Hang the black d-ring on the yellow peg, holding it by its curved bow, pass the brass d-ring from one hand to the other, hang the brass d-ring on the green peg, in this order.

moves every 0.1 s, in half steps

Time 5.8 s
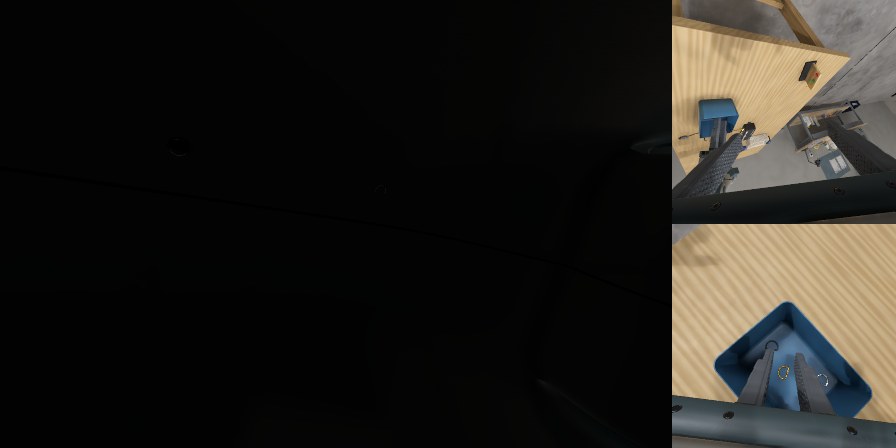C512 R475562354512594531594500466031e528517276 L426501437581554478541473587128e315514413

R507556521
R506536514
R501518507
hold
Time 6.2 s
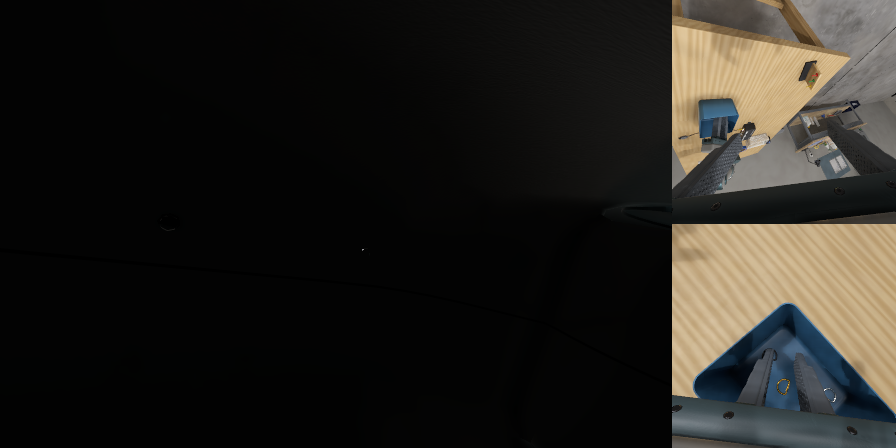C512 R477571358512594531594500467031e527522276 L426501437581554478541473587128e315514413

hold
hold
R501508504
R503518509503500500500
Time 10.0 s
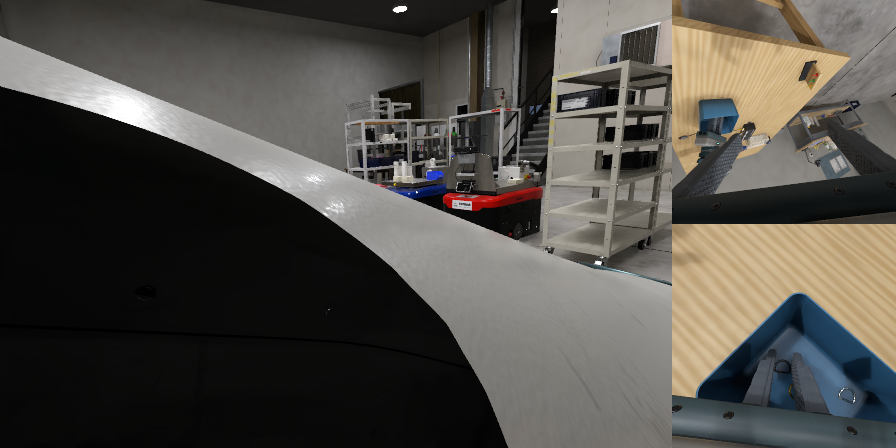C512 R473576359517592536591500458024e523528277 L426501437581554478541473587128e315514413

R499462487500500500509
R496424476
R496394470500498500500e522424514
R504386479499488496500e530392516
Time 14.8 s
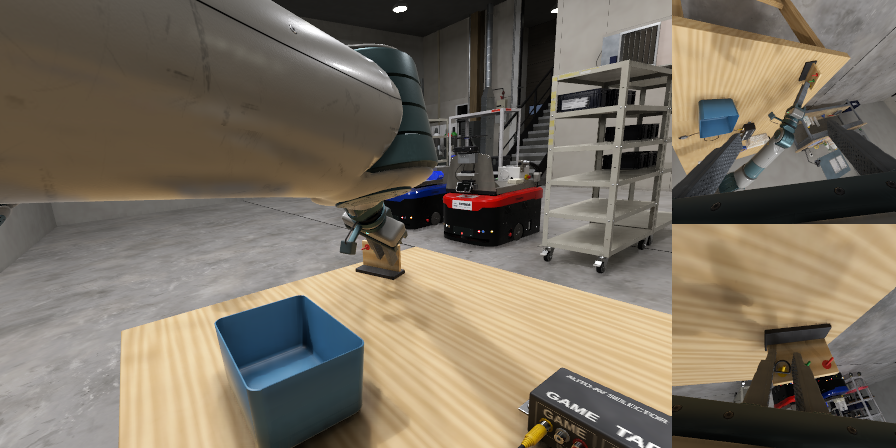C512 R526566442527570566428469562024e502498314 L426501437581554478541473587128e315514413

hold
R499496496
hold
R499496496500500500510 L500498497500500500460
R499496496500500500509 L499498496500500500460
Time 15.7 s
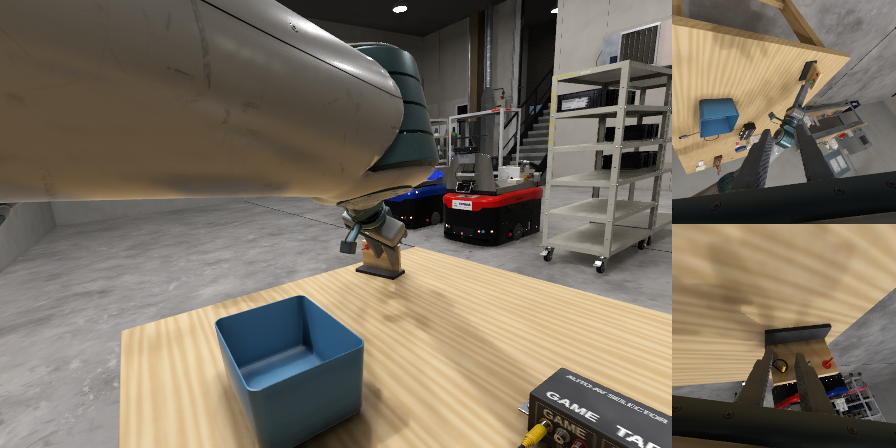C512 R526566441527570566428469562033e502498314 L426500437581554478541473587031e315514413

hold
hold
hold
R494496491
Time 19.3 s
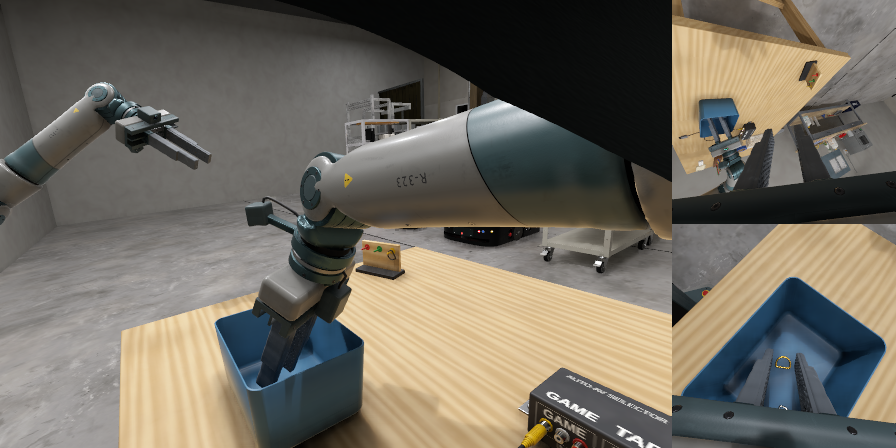C512 R473572347462590521549500587033e539497259 L426501437581554478541473587031e315514413

hold
L500496494
hold
L499496496
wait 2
R499502499
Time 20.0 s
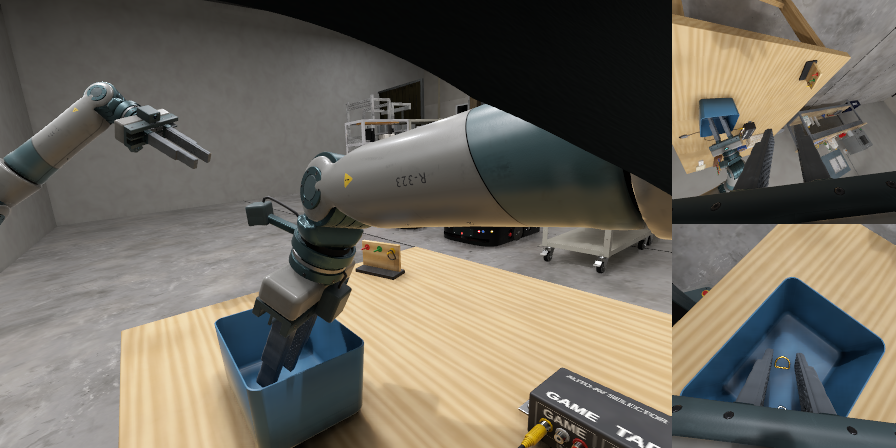C512 R473572347462590521549500587033e539497259 L426500437581554478541473587031e315514413

R499508499
R497516497
R497520497501498499500
R499518499
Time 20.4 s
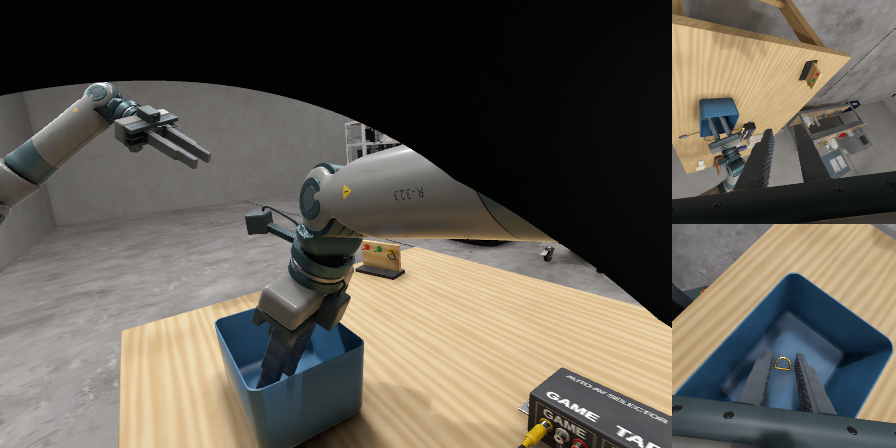C512 R473575347462590521548500588033e539498259 L426500437581554478541473587031e315514413

R499512499
hold
hold
R500500497
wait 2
R500500497500500500497
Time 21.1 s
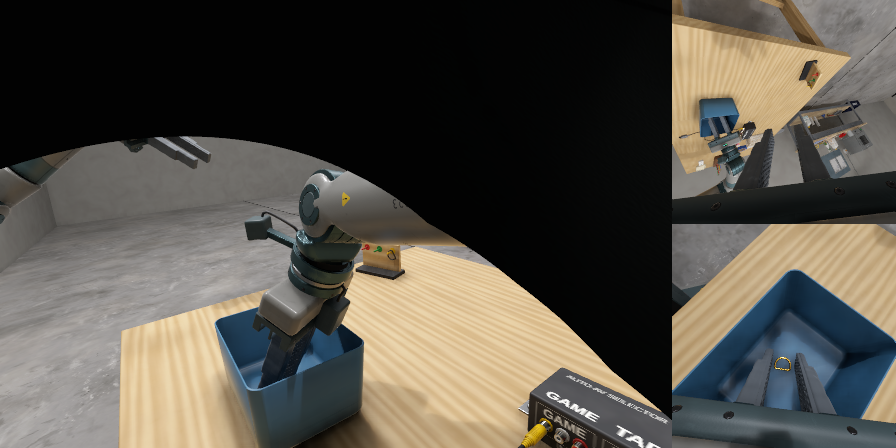C512 R472576347462590521548500588033e539499260 L426500437581554478541473587031e315514413

hold
R500500497500500500497
hold
R500500497500500500497
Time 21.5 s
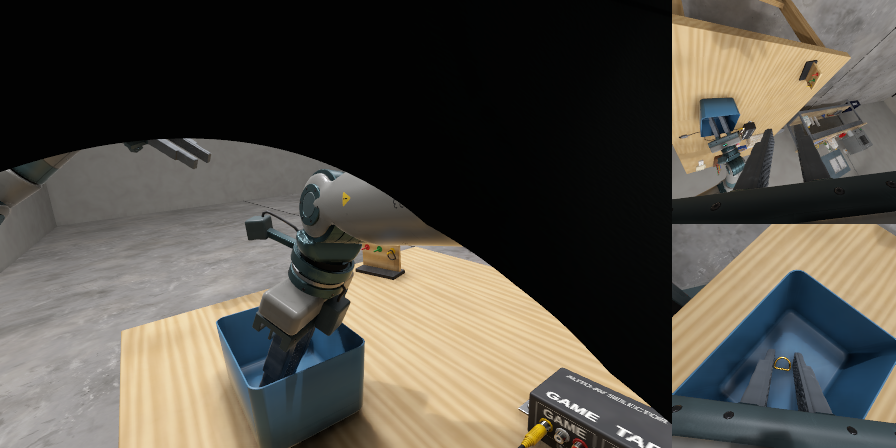C512 R472576347462590521548500588026e539499260 L426500437581554478541473587031e315514413

hold
R500500497500500500497
hold
R503494497 L504500493506502500500
R504478496 L513502487516506496500
R510452493 L526508478531516492500
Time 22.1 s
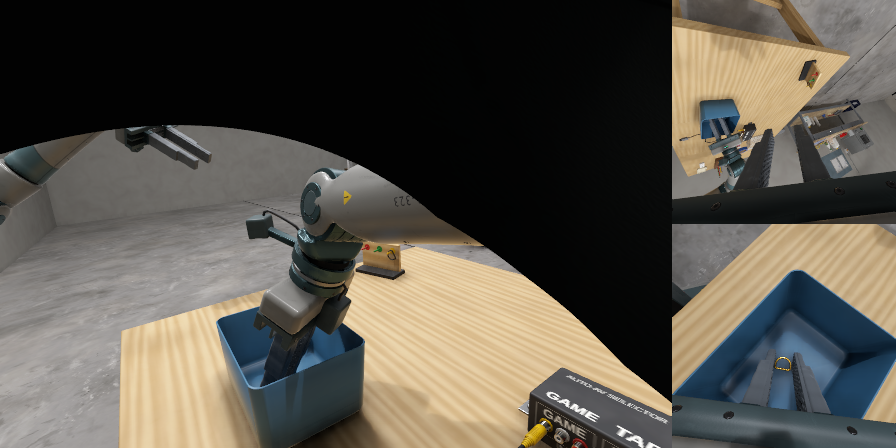C512 R473575347462590521548500588025e539499259 L427501436581554479542470585031e315515413

R514416489e510446485 L541516465554526486500
R520392492500504503500 L557522455574536484500
R523384500499508507500 L567526448584540482500
R524394521496518516500 L571526444588542484500
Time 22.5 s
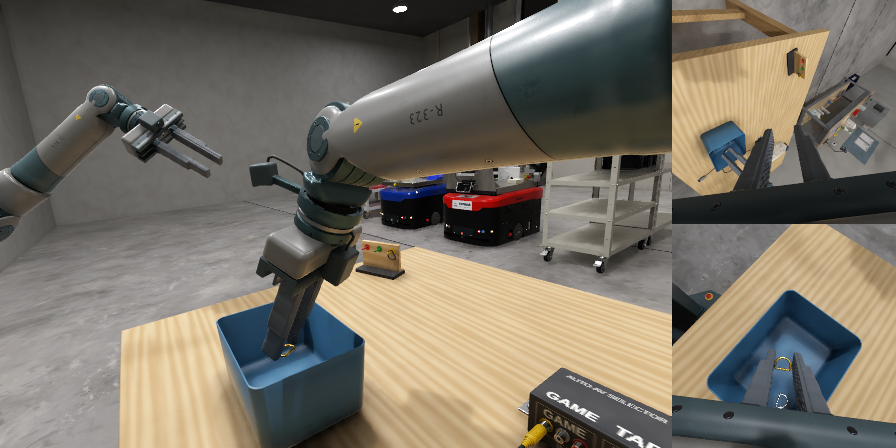C512 R476561346461590522549500587025e541489256 L434504431583554483551441563031e319521412

R525410554491532528500 L573528446591542484500
R525426582487544541500 L573526446592544485500
R524440599483552551500 L571528447592542488500
R526444606480554554500 L570528446591542490500
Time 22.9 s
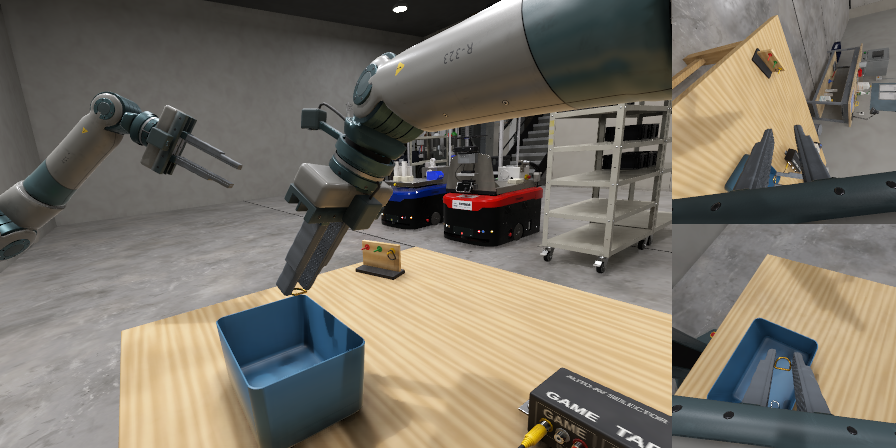C512 R480545356450583525565516575025e540488259 L447509421585553491553416506031e327528412

R526446609475554555500 L570526443591542492500
R526444609473552558500e472524572 L570526443592542494500
R524446611470548558500e465522579 L571526444593540495500
R526448609468544559500 L571528444593540498500
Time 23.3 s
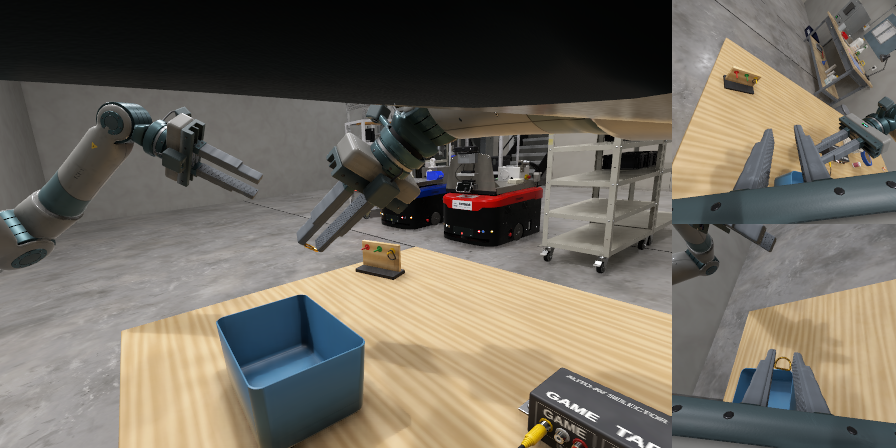C512 R486534379431564533572556542025e535492271 L462515410586551500540431440031e336532413

R524448608467540558500 L571526444593540501500
R522454594471534551500 L570526446592538502500
R513464568477524539500 L568524447590536504500
R508478540484516524500 L560520452579532504500
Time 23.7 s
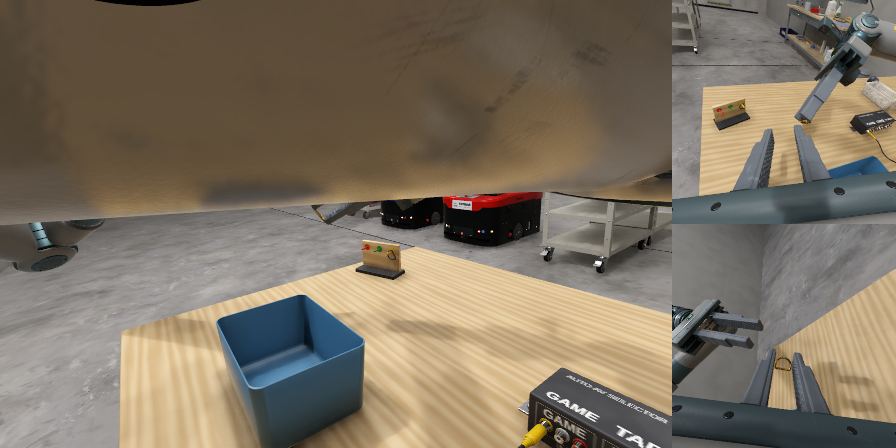C512 R490526397420547538555582515025e527495287 L475521401587549508521478405031e348534413

R503488517 L544514462559524503500e551510498
R501494504 L527508473537516503500
L511504486
hold
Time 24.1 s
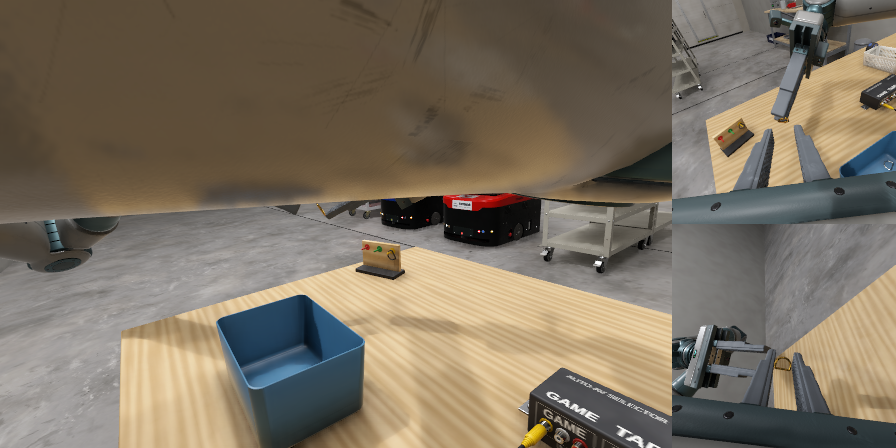C512 R491525399419544539551585510025e525495289 L481523396587547512510506401031e354535413

hold
L500498497500500500500
hold
L506500497
L517506500
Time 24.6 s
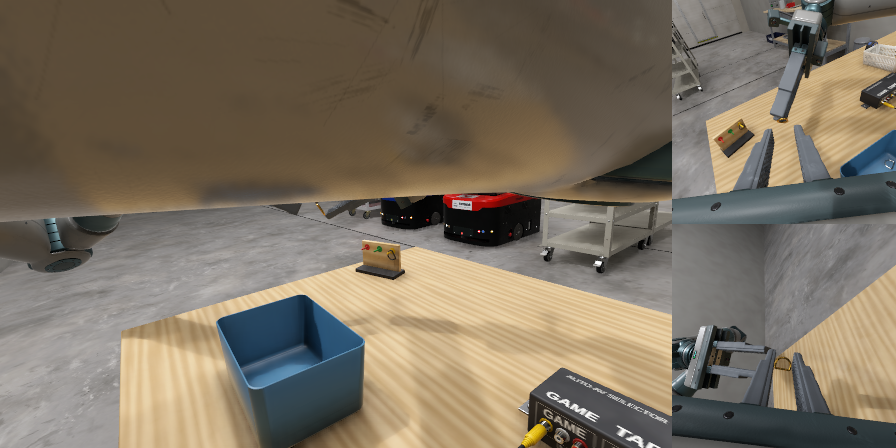C512 R491525399419544539552585510025e525495289 L481523396587547512510507401031e355535413

L530512505499502501500
R500498497501500501500 L540518506497502500500
L540518503497502500500
L531516500
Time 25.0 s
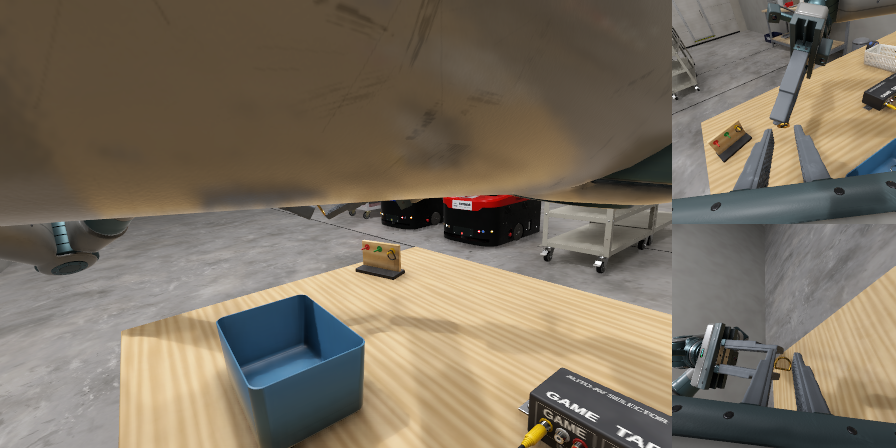C512 R491525399419544540551585510025e525496289 L488526397587548510508505400031e359537412

L520508500
hold
hold
R499498496
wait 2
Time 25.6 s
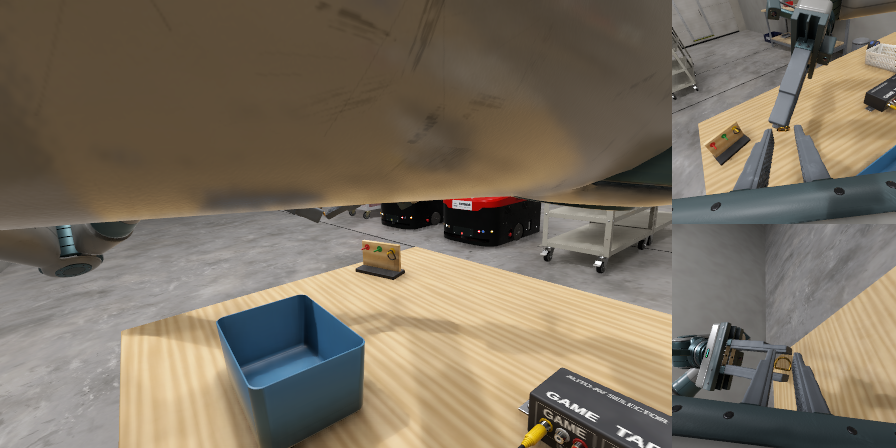C512 R491525399419544540551585510025e526496289 L490528398587548510508505400031e361538412

L500498497500500500497
hold
hold
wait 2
L500498497500500500497
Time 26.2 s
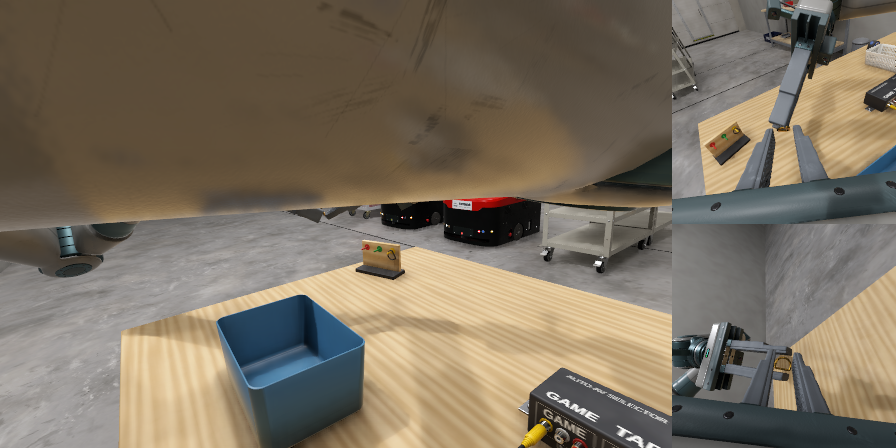C512 R491525399419544540551585510025e526496289 L490528398587548510508505400028e361538412

hold
L499498496500500500497
hold
L499498499501500501497
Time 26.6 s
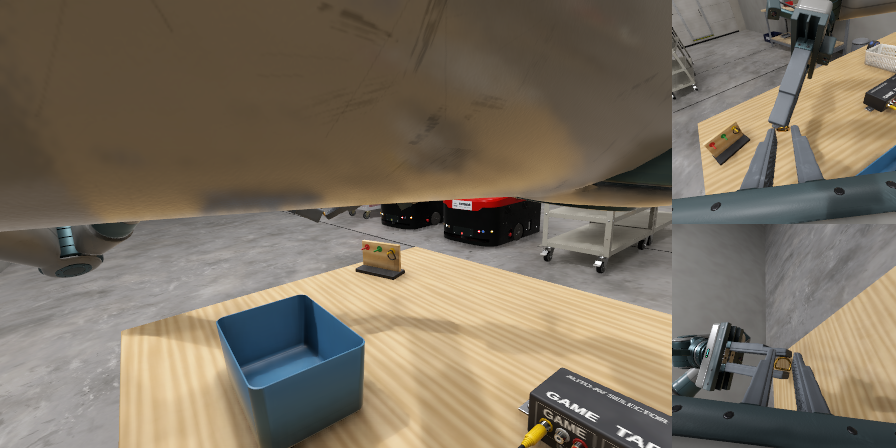C512 R491525399419544540551585510025e526496289 L490528398587548510508505400022e361538412

L499498499
L499498499500500500497
L500498497
hold
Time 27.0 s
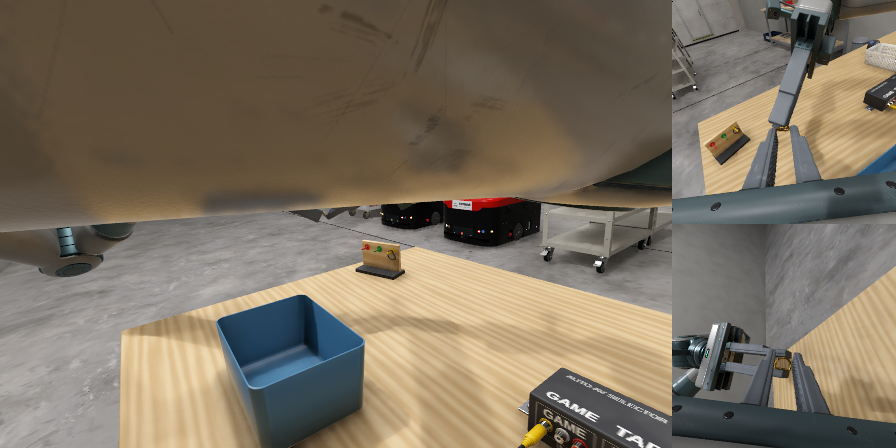C512 R491525399419544540551585510025e526496289 L490528398587548510508505400019e361538412

hold
hold
R499498496500500500511
hold
hold
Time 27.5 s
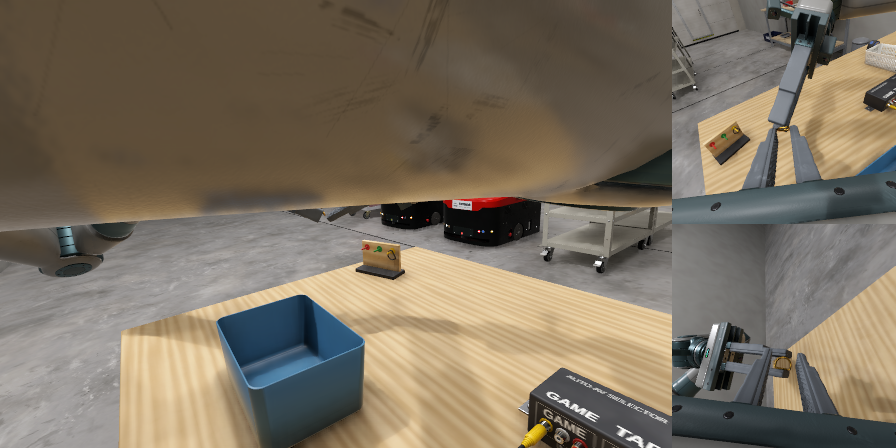C512 R491525399419544540551585510036e526496289 L490528398587548510508505400019e361538412

hold
R501496496
R510492493
R521486487500500497500 L503502503500498503500
R536478479 L511508517496492507500
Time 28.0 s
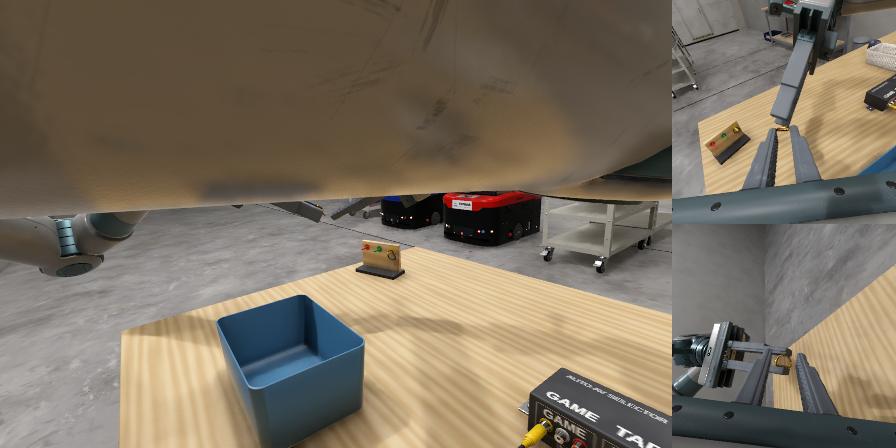C512 R492524398419544540552585510036e526495288 L490528398587548510508505400019e361538412

R548472469499504490500 L524520541490480515500
R560472461496510479500 L540534573481466527500
R565472455492516466500 L556548597476454535500e613476495
R568470450490520459500 L563554612474446539500e634468489
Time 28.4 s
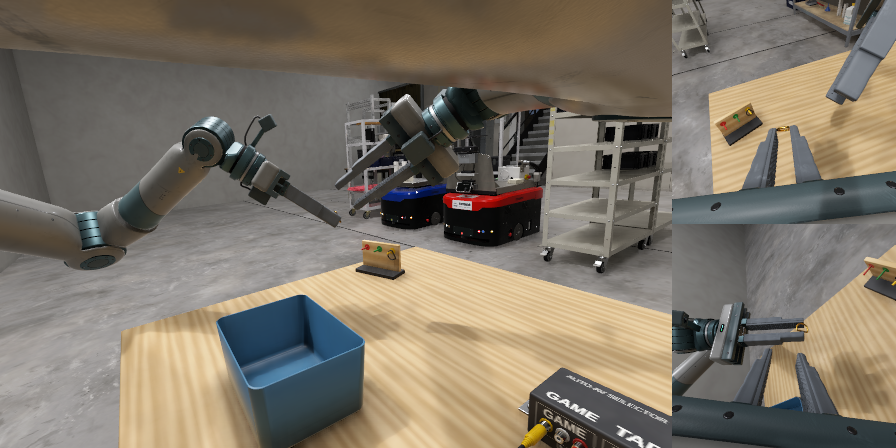C512 R504519392430557543564577504036e531487281 L499535412574564520530496405019e373535412

R568472450489522455500 L565558615477442539500e642462482
R563474453489522455500 L563556612480440537500e643452477
R556476460490518459500 L558552608486442534500e639446470
R543480466493514467500 L553548600490448530500e628438467
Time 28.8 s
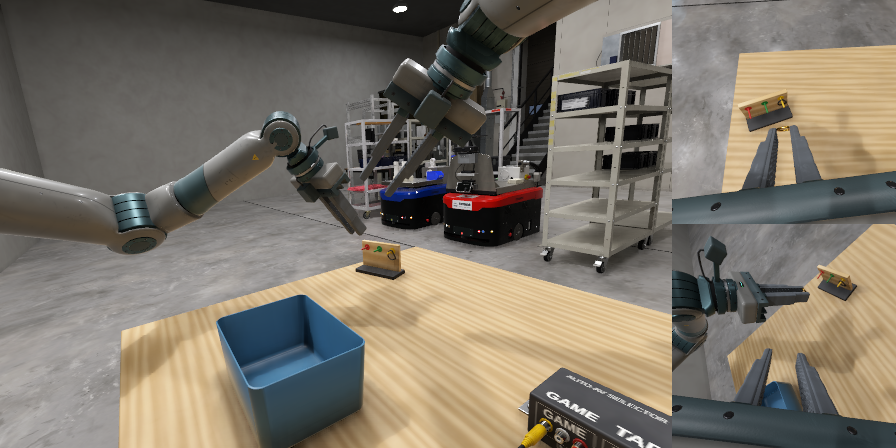C512 R515515384453575547581557490036e536472269 L510546432548582533562495422019e398527408

R530486476496510479500 L544542585493456524500e608428473
L532528561496468516500e578440480
R503496494499502496500 L519514540500480508500
L507504518
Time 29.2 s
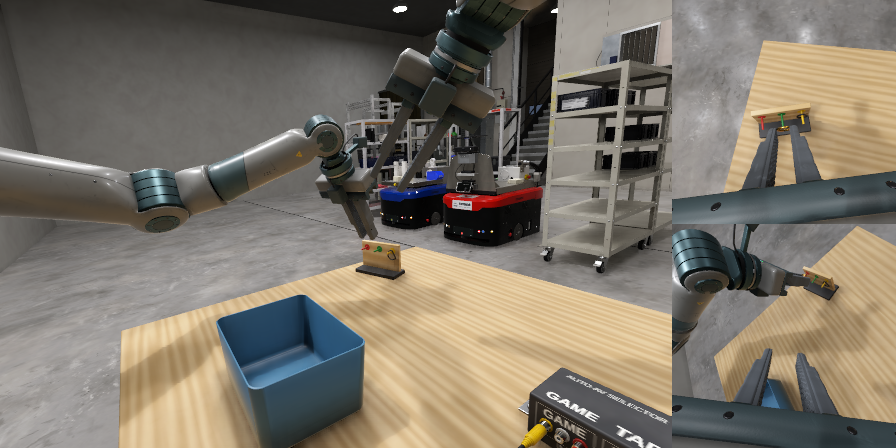C512 R518514382460579547585551486036e536466265 L516551443533587537575500434019e413517404

L501500507
hold
R499498499
hold
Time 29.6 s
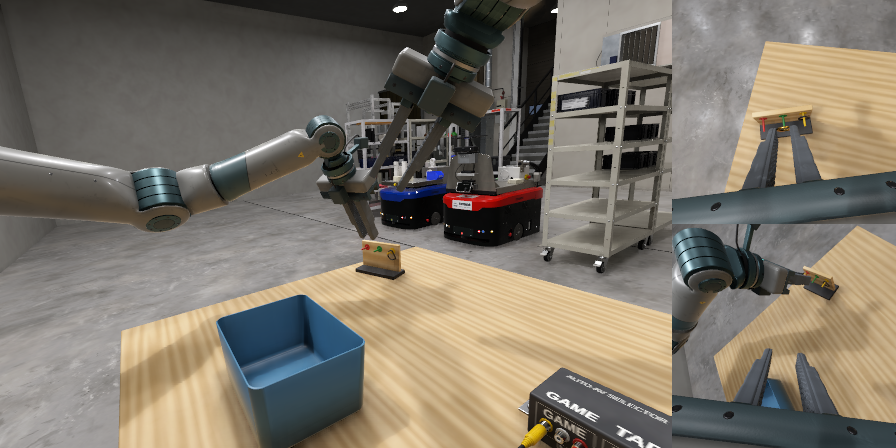C512 R518514382460579547585551486036e536466265 L517551444532586538576501435019e414516404

hold
hold
R496498499 L497498500
R494500500 L496498501
hold
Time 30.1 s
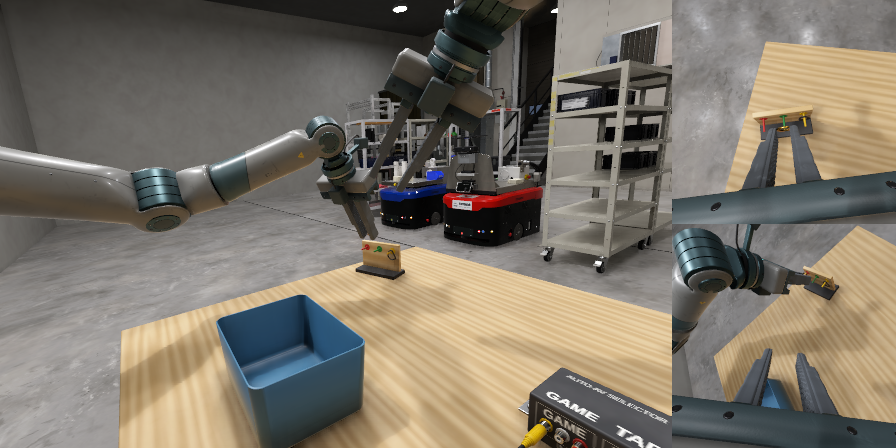C512 R518514382460579547585551486036e536466265 L516551444532586538576501435019e413516404

hold
hold
L499510499
L499524499
L499546499
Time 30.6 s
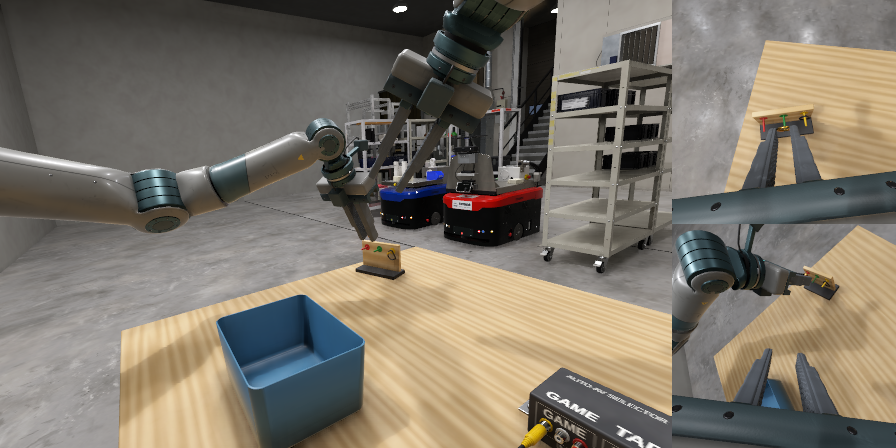C512 R518514382460579547585551486036e536466265 L516552444533586538576501435019e413517404

L500558497500502500500
L503556500
L504544504
L508524509
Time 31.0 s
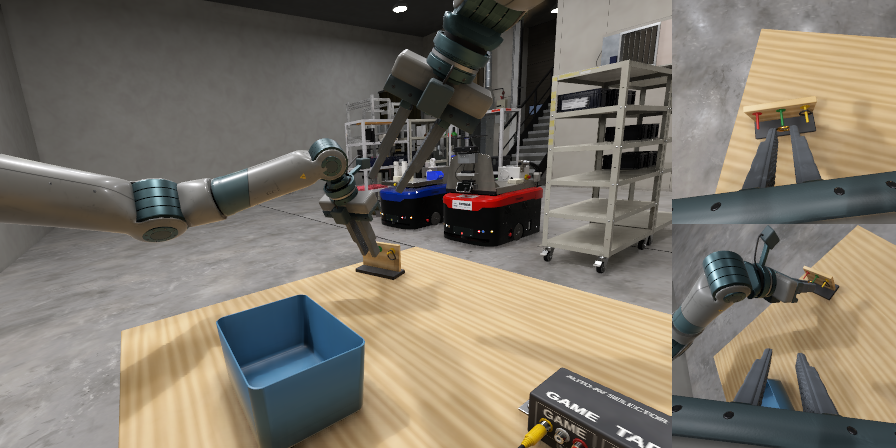C512 R518514382460579547585551486036e536466265 L517563444533587538575501434019e413521402

L511510514
L515500516e524476493
L515498519e524472493
L511500514
